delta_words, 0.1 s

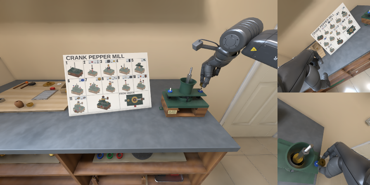R 305 210 433, 2 100 -4, 25 3 97, 11, tips 16 28 124, 16 63 125, 7 45 63, -10 43 56, -22 42 51. L -316 62 127, 0 100 0, 1 0 -100, 18, tips 17 -24 106, 17 -70 108, 6 -44 74, -10 -40 66, -21 -39 59. Base. Head 0 17. Camera 365, 0 52 85, 100 0 0

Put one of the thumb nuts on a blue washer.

R down 5 tipright 1 close 11t501513497i502488496m500500500r500500500l500500500 L right 0 tipaway 0 open 1i500500500m500500500r500500499l500500500 B500500500 E500501
